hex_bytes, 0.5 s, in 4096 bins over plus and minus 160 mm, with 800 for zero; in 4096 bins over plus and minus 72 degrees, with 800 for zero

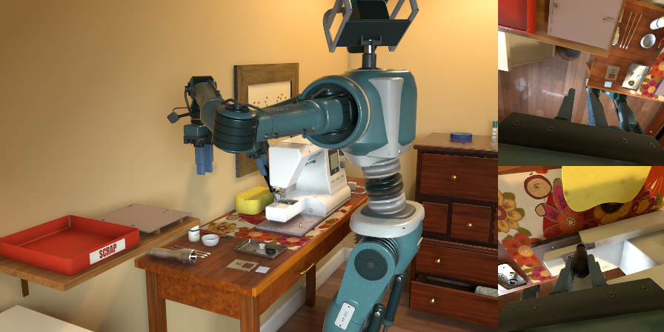R 57 432 1911, 32 95 -1, 45 -14 88, 25. L -120 284 1293, 0 100 0, 51 0 86, 23. Base. Camera 1382, 0 21 98, 100 2 0

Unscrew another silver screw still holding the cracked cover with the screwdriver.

7F580C8018017FEE8FFF5800800800800800800C9C800800800
